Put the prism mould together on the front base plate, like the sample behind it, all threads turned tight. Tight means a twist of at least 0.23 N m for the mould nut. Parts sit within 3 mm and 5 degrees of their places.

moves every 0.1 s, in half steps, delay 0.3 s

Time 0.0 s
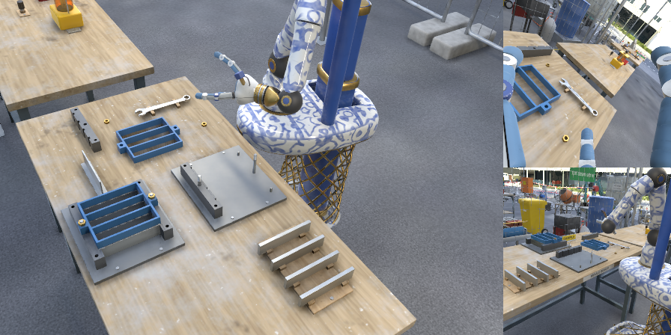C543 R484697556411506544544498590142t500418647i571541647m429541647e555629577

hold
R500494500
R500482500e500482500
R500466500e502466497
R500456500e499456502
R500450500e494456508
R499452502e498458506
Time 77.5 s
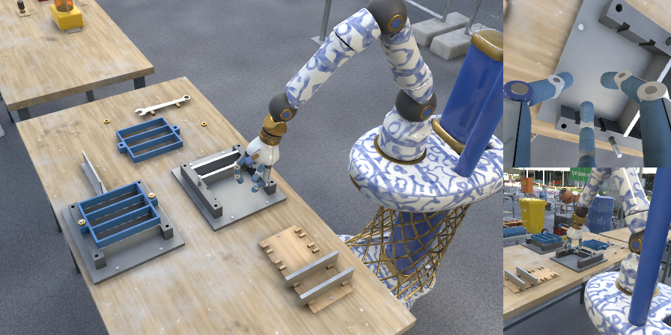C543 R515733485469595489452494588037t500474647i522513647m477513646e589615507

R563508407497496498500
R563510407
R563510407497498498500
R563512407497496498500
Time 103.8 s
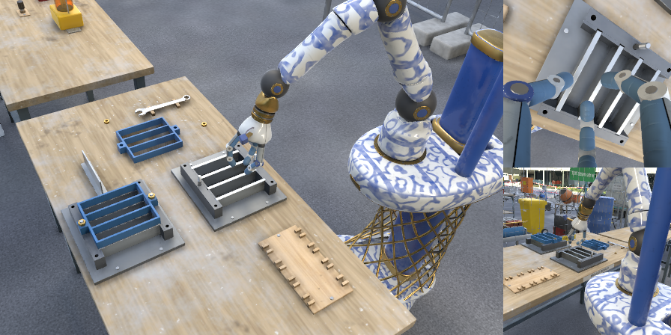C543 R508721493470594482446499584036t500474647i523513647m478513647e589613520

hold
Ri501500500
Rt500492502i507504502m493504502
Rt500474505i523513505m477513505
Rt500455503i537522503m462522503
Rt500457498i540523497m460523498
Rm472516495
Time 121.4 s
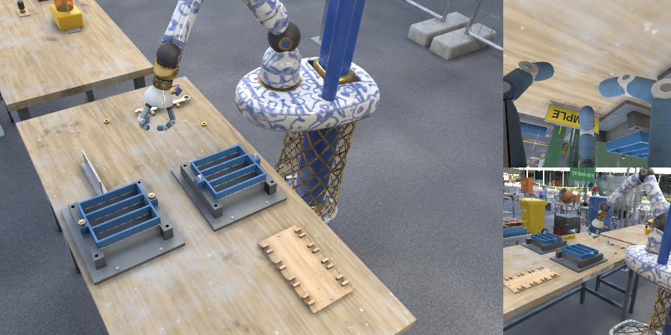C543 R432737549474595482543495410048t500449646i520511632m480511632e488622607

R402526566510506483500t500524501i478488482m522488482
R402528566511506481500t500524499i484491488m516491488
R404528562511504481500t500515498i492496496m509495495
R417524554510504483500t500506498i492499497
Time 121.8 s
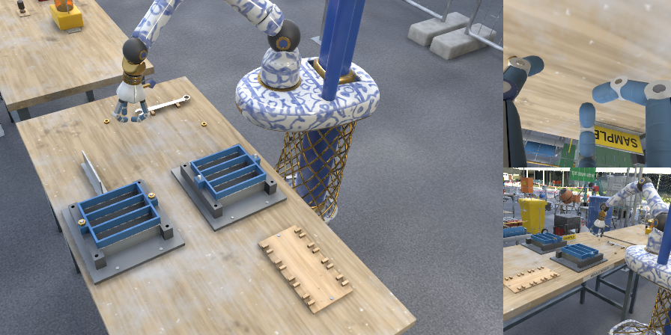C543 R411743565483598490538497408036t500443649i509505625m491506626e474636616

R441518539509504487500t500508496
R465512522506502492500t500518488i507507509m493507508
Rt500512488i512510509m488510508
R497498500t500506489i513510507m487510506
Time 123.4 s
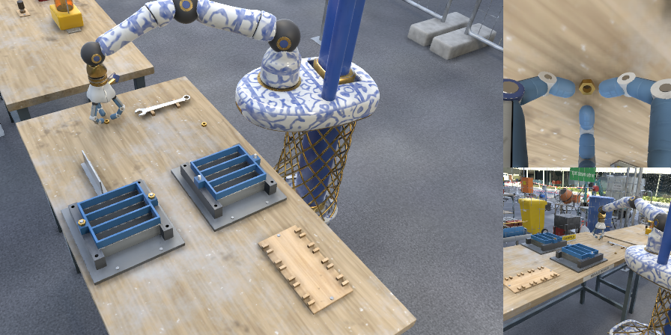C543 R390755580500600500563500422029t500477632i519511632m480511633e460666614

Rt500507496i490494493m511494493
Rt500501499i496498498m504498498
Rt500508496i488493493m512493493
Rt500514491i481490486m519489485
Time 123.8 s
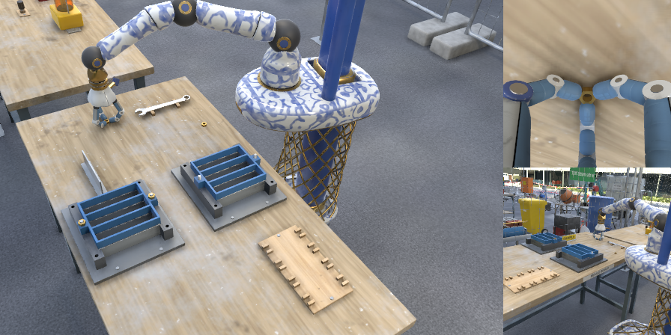C543 R390758581500600500564500423016t500484632i514508632m486508632e459668613

Rt500516489i479488482m521488481
hold
Rt500515489i480489482
Rt500514490m520489482
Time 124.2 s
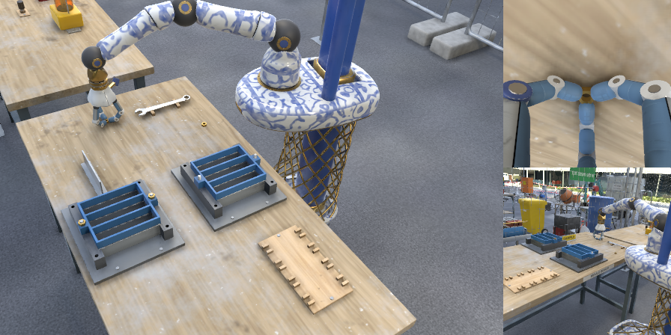C543 R390758581500600500564500423012t500486631i512506631m488507632e459668614

Ri481490483
Rt500513491i481490484m519489483
R503486495499498502500i482490484m519490483
R510464490499494504500
R530454472496484512500e520434527
R559458444491470523500
R581466427489462529500
R588468420491458530500
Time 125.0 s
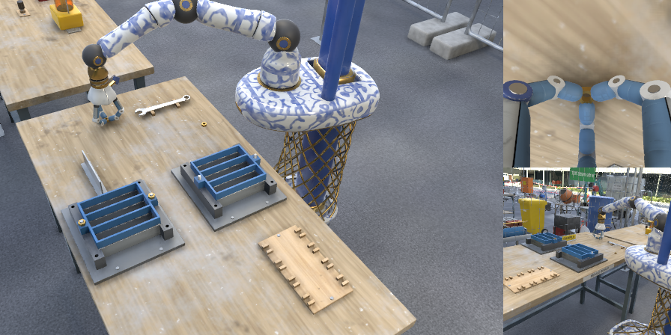C543 R391755579499600500565501424012t500486631i512506631m488507632e460664614

R588470418495458528500
R588472418498458523500
R587474419501458516500
R584476420502458511500e529466469
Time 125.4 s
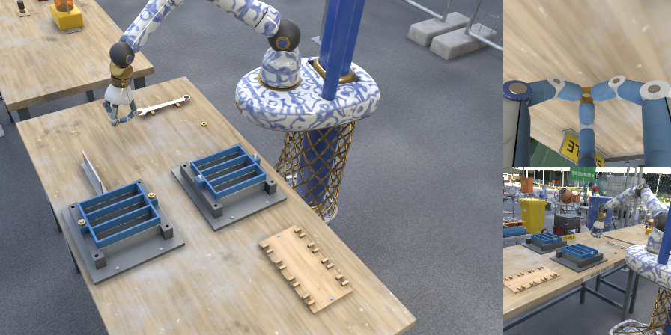C543 R405746564479597490582512444012t500486631i512506631m488507632e469643618

R582478419504456508500t500512492i482491485m518490484e522478472
R582480419505456506500e519484469
R583480417506456502500
R583480417507458500500
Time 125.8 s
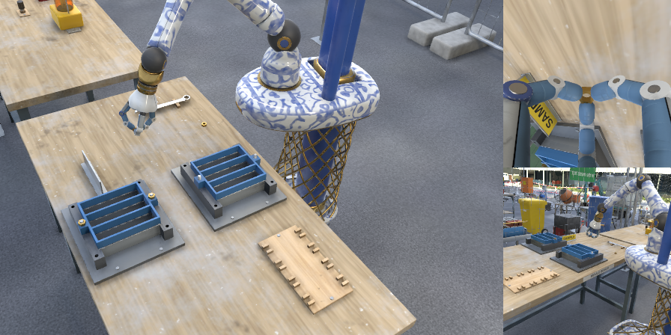C543 R424740545470594482593525473012t500486631i512506631m488507632e478631610

R581482417511458498500
R582482416515456496500
R583484414520456492500
R583488414524456487500
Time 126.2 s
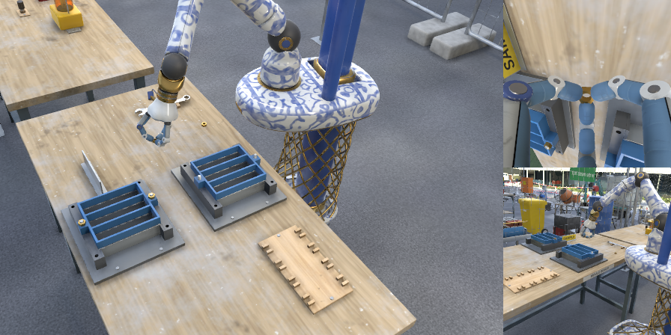C543 R442736527474594477596528506012t500486631i512506631m488507632e482629603

R580490415526456484500
R576490417524458483500
R566496431522466483500
R546506456514476488500
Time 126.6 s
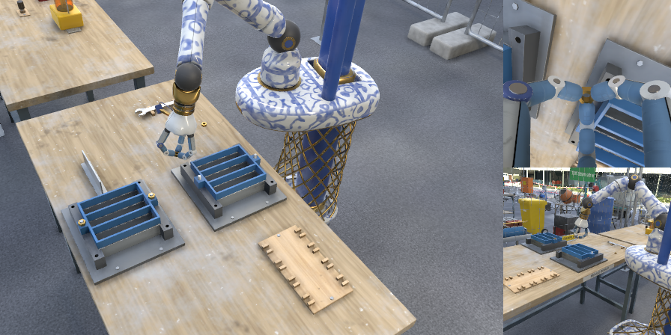C543 R461732508486598485589519541012t500486631i512506631m488507632e480635589

R523508477506486495500
R509504491501496498500
hold
hold
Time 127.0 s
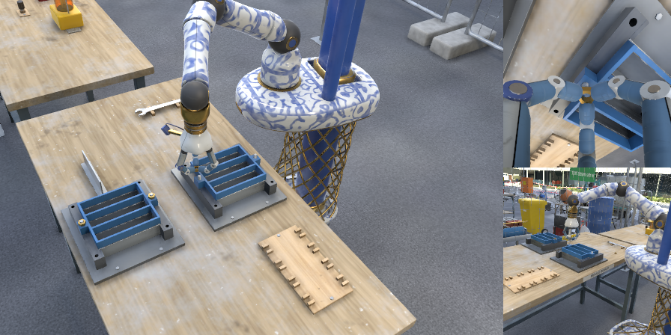C543 R475732494499600499576501564012t500486631i512506631m488507632e481646572

hold
hold
R499510502
R500520503
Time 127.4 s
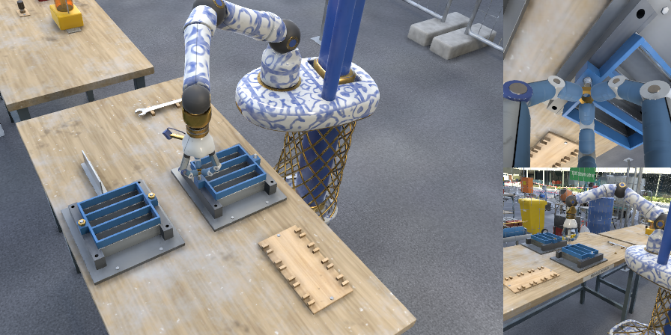C543 R477733492500600500575500566012t500486631i512506631m488507632e481648570

R502518501e491514499
R500512500e493512500
R499510502
R502508501
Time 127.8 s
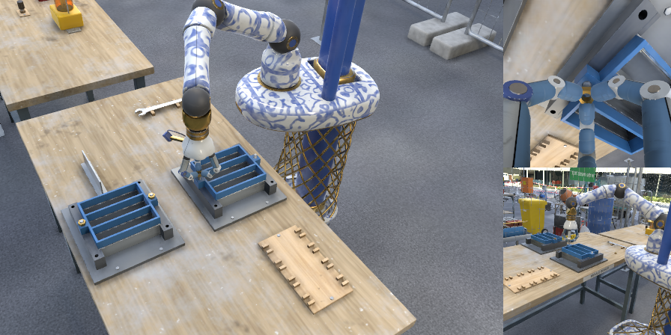C543 R477736493500600500575500566012t500486631i512506631m488507632e481648570

R500506500
R500504500
Rt500511493m519490483
hold
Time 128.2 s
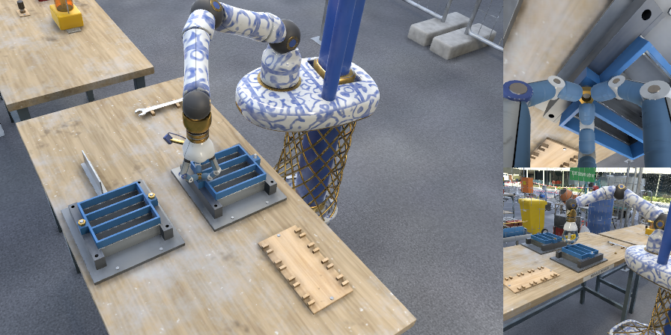C543 R477738493500600500575500566012t500486631i512507631m488507632e480650570

hold
R500502500501530498500
R500502500501564498500
R501504498502588501500
R501504498502604501500
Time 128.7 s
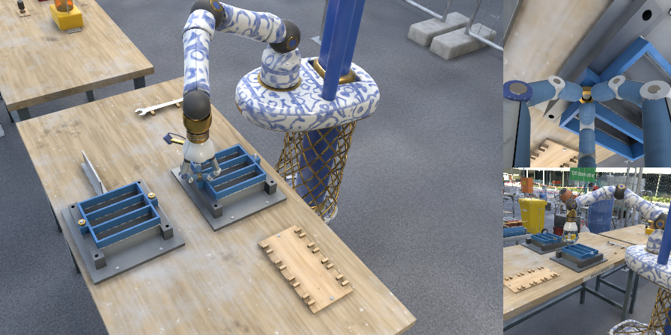C543 R477738493500600500577500564012t500486631i512507631m488507632e480650570

R500504497501612498500
R500504497501612498500e516488492
R500504497502614501500
R498504499503614500500
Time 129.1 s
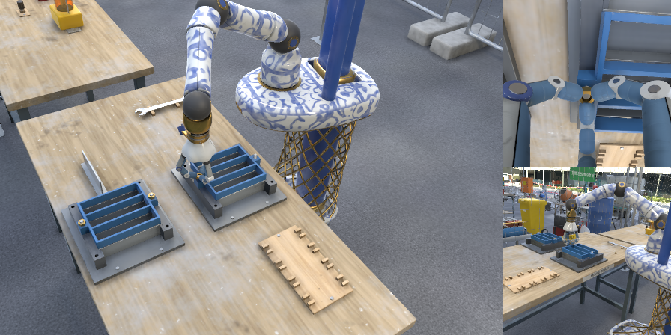C543 R477738493500600500600500499012t500486631i512507631m488507632e483647568

R498504499501614498500
R498504499500612500500
R498504499502612501500i481491484m519490482
R498504499503612500500
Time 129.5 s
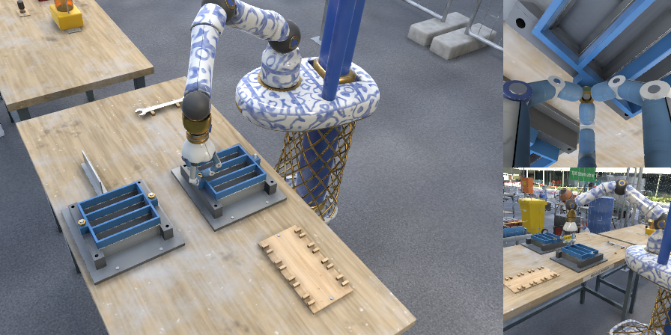C543 R476738493500600500565500424012t500486631i512507631m488507632e488643566

R498504499503612500500e518494488
R498504499502614501500
R497506500502612501500
R497506500502612501500
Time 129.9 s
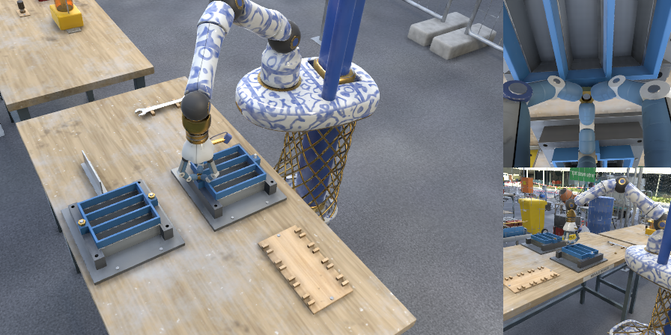C543 R476738492500600500486500401012t500486631i512506631m488507631e493640564

R499506502502612501500
R499506502502614501500
R499506502503612500500
R499506502503612500500
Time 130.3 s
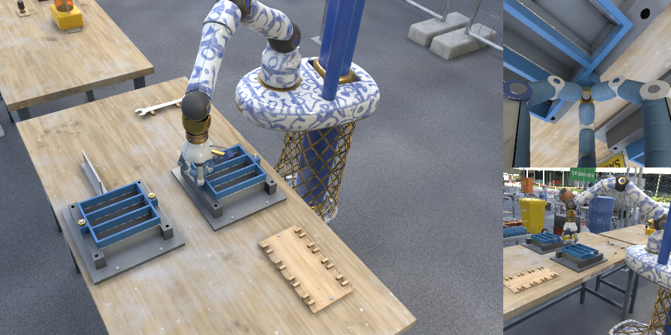C543 R476737492500600500416500445012t500485631i512506631m488507631e498638561

R499506502502612501500
R500506503502612501500
R500506503503612500500e521500488
R500506503503610500500
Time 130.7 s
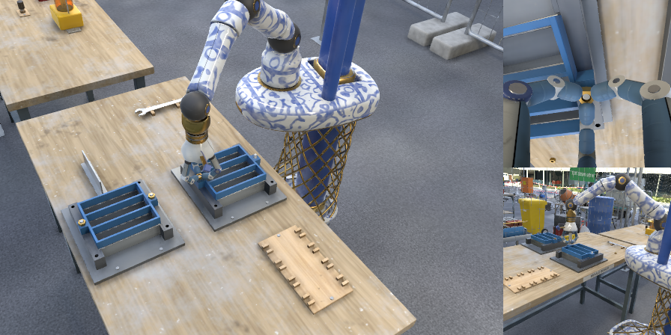C543 R476737493500600500404500527012t500485631i512506631m488507631e504636558

R500506503503596500500
R502506501502576501500t500512493i480491484m520490482
R502506501502544501500
R500506503503516500500
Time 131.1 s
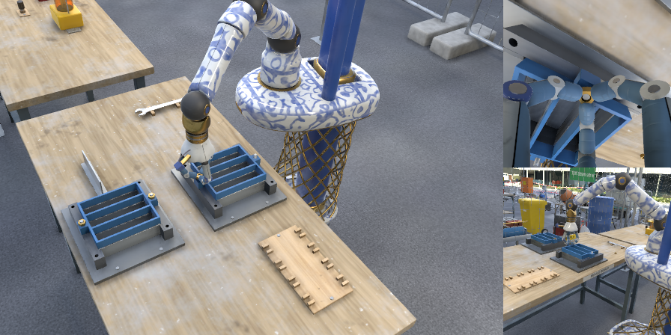C543 R476737493500600499454501589012t500485631i512506631m488506631e510635556

R499506502
hold
R500506503500500500500t500509495i484493489m516492487
Rt500503498i494497497m506497496
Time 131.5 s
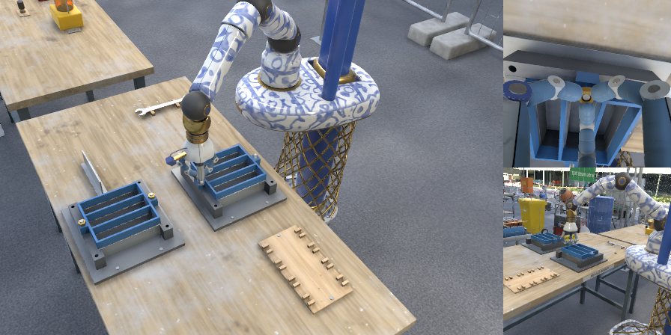C543 R476737493500600500480500598012t500485631i512506631m488507631e513635554

Rt500499500i500500501m500500501
Rt500499500i501501500m499501500
Rt500498500i502501500m498501500
Rt500498500m498501500
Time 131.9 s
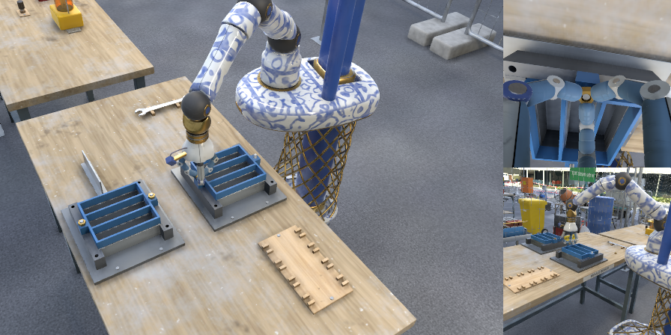C543 R476737493500600500480500598012t500485631i512506631m488506631e513635554

Ri501501500m498501500
Rt500499500i501501500
R498498499500496500500
R498496499500470500500
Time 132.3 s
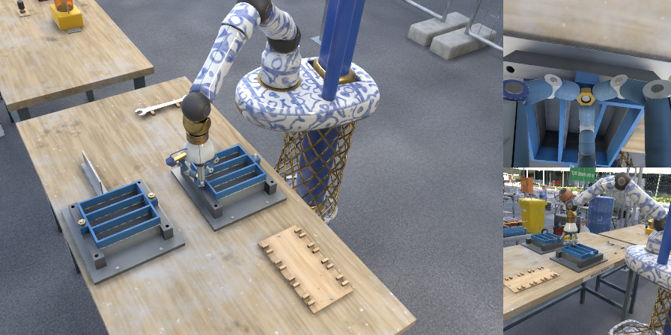C543 R476738493500600500480500598017t500482631i514507631m486508632e513635554

R500496500498438499500i501501500m499501500
R500496500498414499500t500500501i501501501
R499498502497398500500i501501501m499501501
R500500500498390499500t500500501
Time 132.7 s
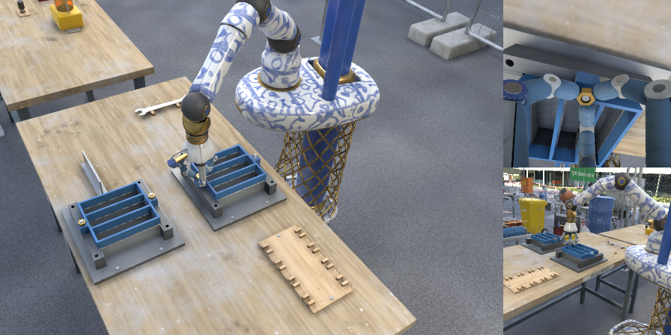C543 R476738493500600500465500594019t500482631i515508632m485508632e512636554

R498498499498388499500
R498498499498390499500e470504515
R500498500497388500500i501500500
R501500498497390500500
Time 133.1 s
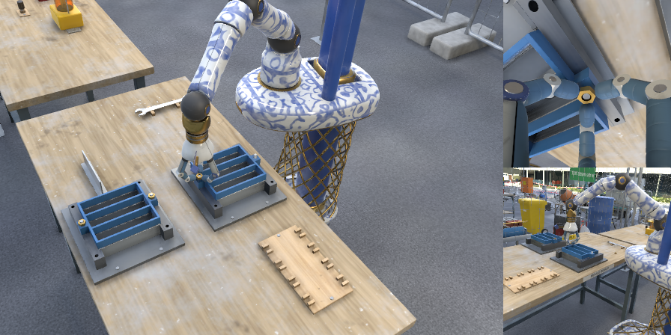C543 R476738493500600500409500541021t500481633i516509632m484509633e507635557

R501500498498390499500
R500498500498388499500
R500498500498388499500
R501498498500390500500
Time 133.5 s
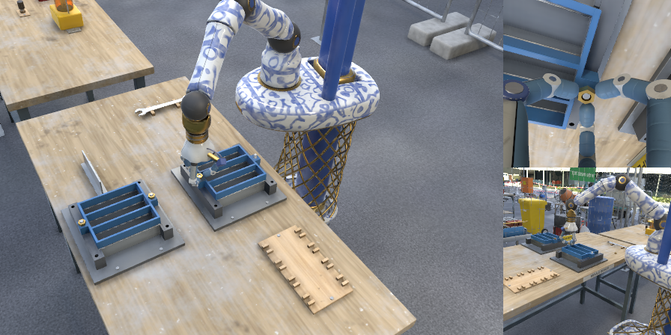C543 R476737492500600500409500459021t500481633i516509632m484509633e501636560

R500500500500390500500e472514515
R500500500498390499500
R500498500498390499500
R503498500497388500500
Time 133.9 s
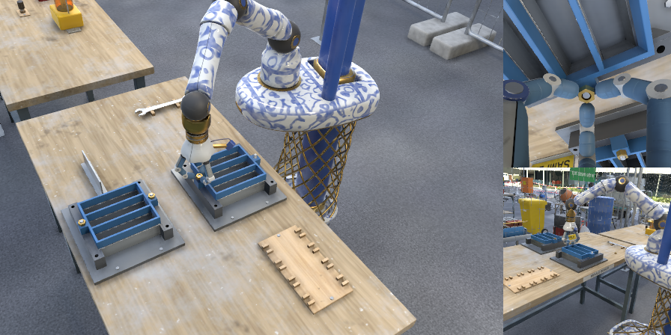C543 R476737492500600500472500404021t500481633i517509632m484509633e496638562

R503500500497390500500
R500500503498388499500
R500500503500390500500
R500498500500390500500
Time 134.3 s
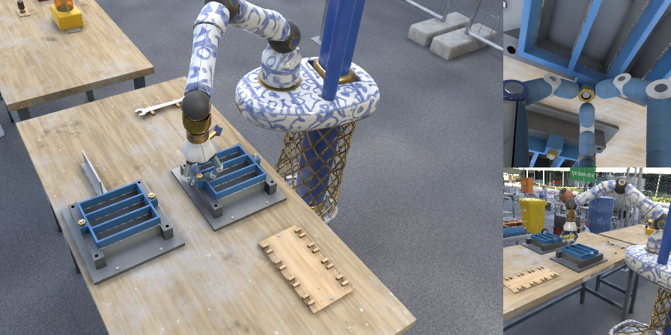C543 R476737492500600500553500416021t500481633i517509632m484509633e490641565

R500498500498390499500e475522511
R500500500498390499500
R499500502497392500500
R500498503497406500500
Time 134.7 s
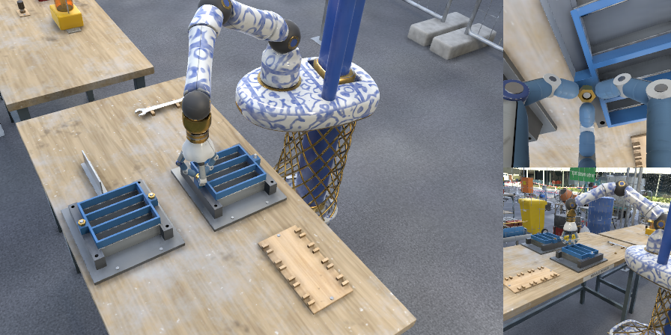C543 R477737492500600501599500484021t500481633i517509632m484509633e485645567

R502500501500426500500
R500500500500458500500
hold
R499500502500498500500
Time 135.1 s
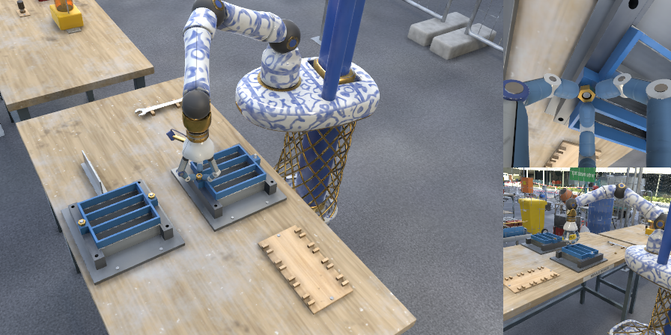C543 R476737493500600500583500556021t500481633i517509632m484509633e481649570

hold
hold
Rt500503500i498499500m503499500
Rt500505500i496498500m504497500
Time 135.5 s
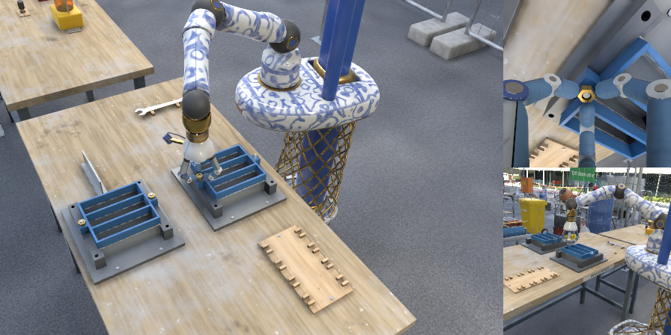C543 R476737493500600500575500566021t500481633i517509632m484509633e480650570

Rt500505500i496498500m504497500
Rt500504500i496498500m505497500
Rt500500499i498499500m501500499
Rt500506495i492496494m509495493
Rt500512491i485492487m516491486
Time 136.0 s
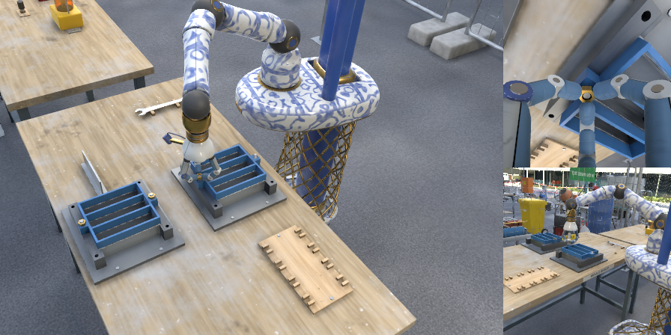C543 R476737493500600500575500566014t500485633i514508633m487507633e480650570

Rt500509495i489494492m512493491
R500500500500506500500
R500500500500530500500t500509494i489493491m513492490
R502500501500560500500t500508495i489494492m512492491e506492499
R502500501500586500500t500508494i489493491
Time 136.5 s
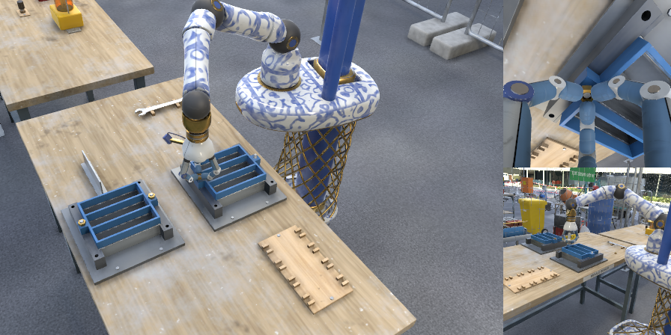C543 R476737493500600500575500566011t500486632i512507632m488507632e480650570

R500502500503604500500t500510493i488493490m513491489
R501502498503610500500i486492489m515491488
R501502498502610501500t500511492i486492488m515490487
R500502497502610501500e519486491
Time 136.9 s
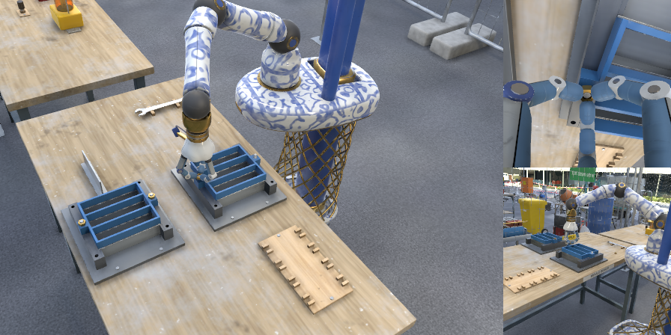C543 R476737493500600500598500519011t500486632i512507632m488507632e482647570

R500502497501612498500m515490488
R498502499501610498500
R498502499502610501500
R498502499502612501500
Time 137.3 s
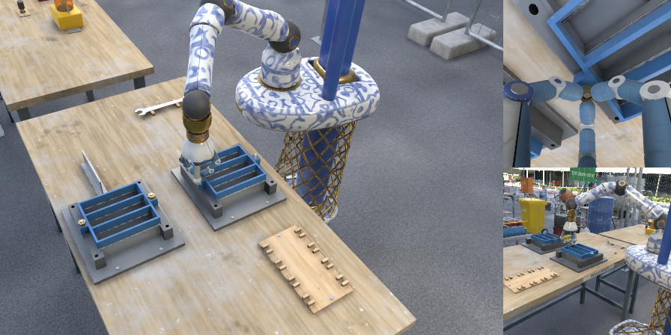C543 R476737493500600500579500439011t500486632i512507632m488507632e487644567

R498504499503612500500
R498504499503610500500
R497504500502612501500
R497504500502612501500e519494491
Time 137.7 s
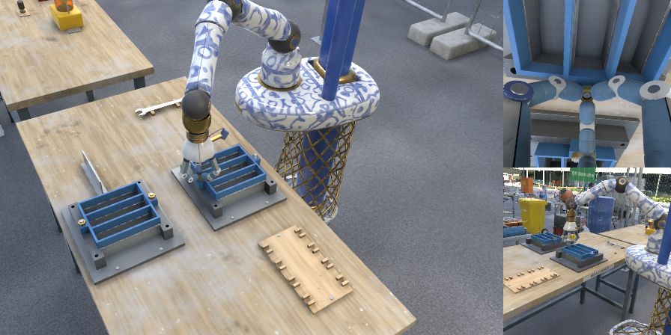C543 R476737493500600500507500400011t500486632i512506632m488507632e492640565

R497504500503612500500
R497504500503612500500
R497504500502612501500
R498506503502610501500
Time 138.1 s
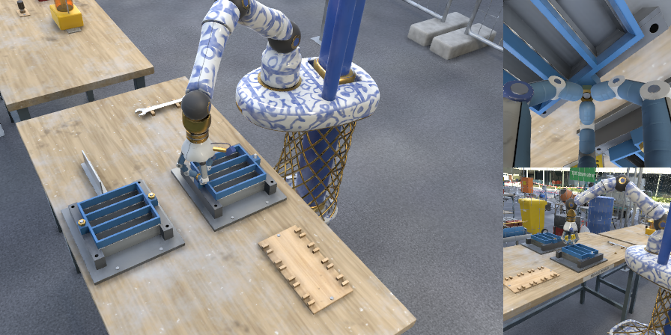C543 R476737493500600500430500429011t500486632i512506632m488507632e497638562

R498506503502612501500
R498506503502612501500
R499506504503612500500
R500506503503610500500t500512492i485492488m515490487
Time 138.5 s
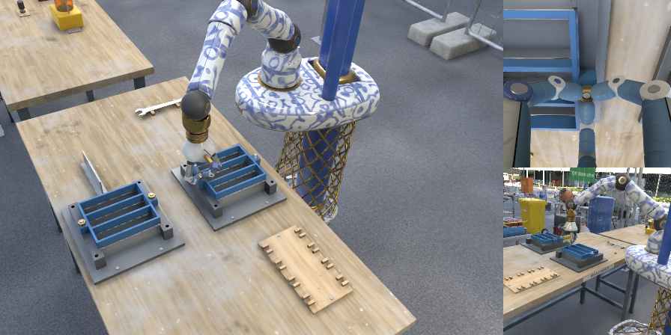C543 R476737493500600500400500506011t500486632i512506632m488507632e503636559

R500506503503608500500
R500506503502596501500
R500506503502574501500
R500506503503542500500
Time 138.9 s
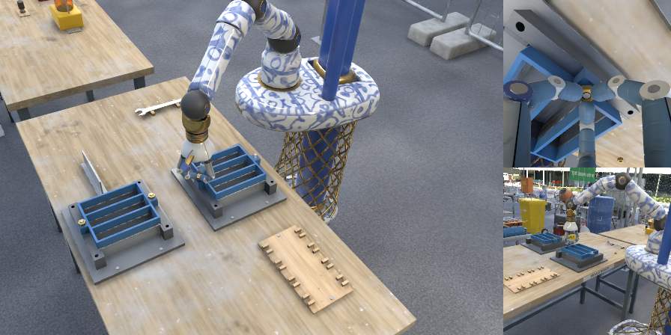C543 R476737493500600500439500579011t500486632i512506631m488507632e509635556

R500506503503514500500
hold
hold
Rt500509494i488494491m512492490
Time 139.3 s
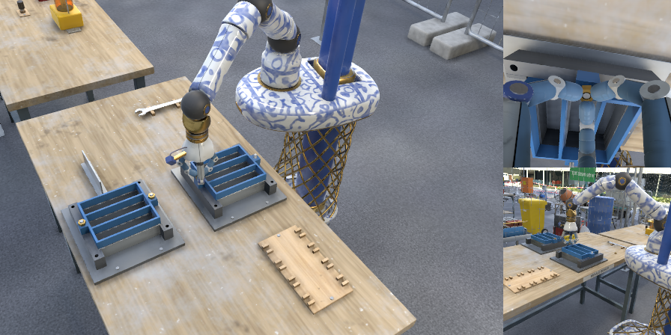C543 R476737493500600500481500598011t500486632i512506631m488507632e513635554

Rt500503498i496498497m504497497
Rt500499500i501500500m499500500
Rt500499500i501501500m499501500
Rt500498500i502501500m498501500
Rt500497500i503502500m497502500
Rt500497500m497502500
Rt500497500
R500500500500494500500
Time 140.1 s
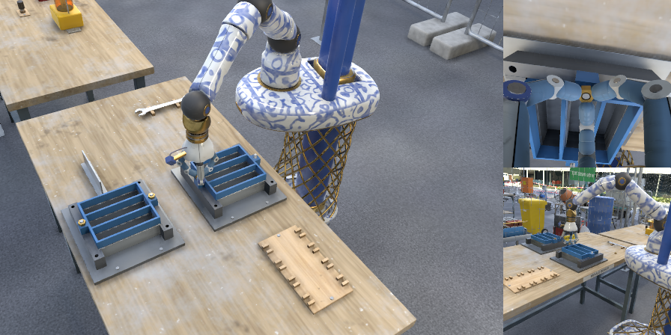C543 R476737493500600500481500598015t500484632i513507631m487507632e513635554

R500500500498468499500t500500501i501501501
R499500502498438499500m499501501e477498511
R497498500497414500500i501501501
R498498499497398500500
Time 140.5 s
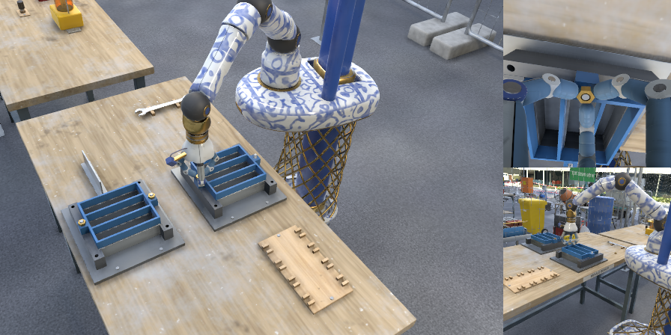C543 R476738493500600500476500597020t500481632i515508631m484509632e513635554

R500500500500390500500
R500500500498388499500
R498498499498390499500
R498498499498390499500
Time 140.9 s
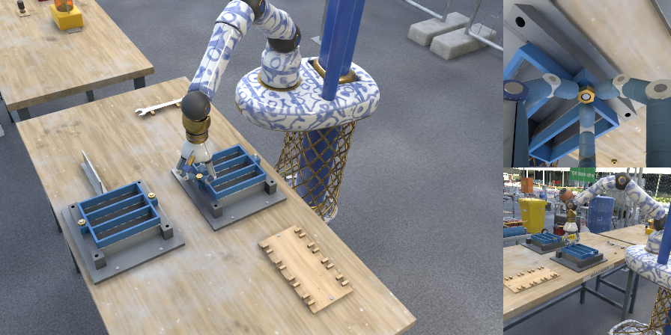C543 R476737493500600500420500559021t500481633i516509632m484509633e508635557

R500500500498388499500
R500500500498388499500
R501498498498390499500e470510515
R501498498497388500500
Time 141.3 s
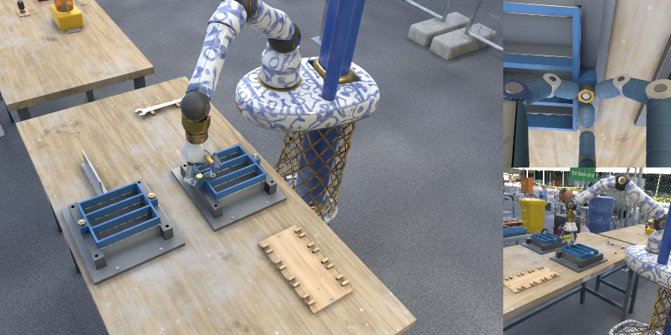C543 R476738493500600500402500478021t500481633i516509632m484510633e503636559

R500498500497388500500
R500500500498388499500
R500500500498390499500
R500500500498388499500
